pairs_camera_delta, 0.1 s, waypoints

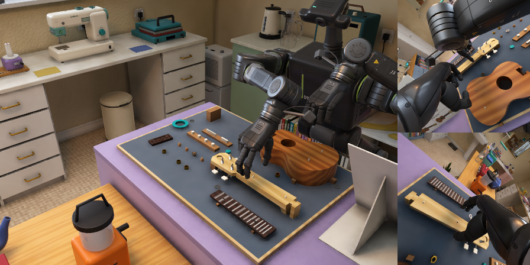R 159 97 999, -1 85 52, -77 33 -54, 66, tips 15 6 124, 24 87 126, 6 88 125, -10 40 66, -22 39 60. L 331 -20 1018, 1 86 51, 82 -30 50, 17, tips 17 -24 107, 17 -70 107, 6 -44 74, -10 -40 66, -22 -39 60. Base. Camera 686, -1 -86 -51

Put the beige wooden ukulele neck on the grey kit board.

R: position x=+0 y=+22 z=+13 rotation rx=+0.0 ry=-0.4 rz=-0.4 grip=+1 thumb thumb_x=+0 thumb_y=+0 thumb_z=+0 index index_x=+0 index_y=+0 index_z=+0 middle middle_x=+0 middle_y=+0 middle_z=+0 ring ring_x=+0 ring_y=+0 ring_z=+0 little little_x=+0 little_y=+0 little_z=+0 | L: position x=-1 y=+0 z=+0 rotation rx=-0.1 ry=+0.0 rz=+0.0 grip=-7 thumb thumb_x=+0 thumb_y=-5 thumb_z=+0 index index_x=+0 index_y=+5 index_z=+0 middle middle_x=+0 middle_y=+0 middle_z=+0 ring ring_x=+0 ring_y=+0 ring_z=+0 little little_x=+0 little_y=+0 little_z=+0 | base forward=+0 left=+0 turn_left=+0.0
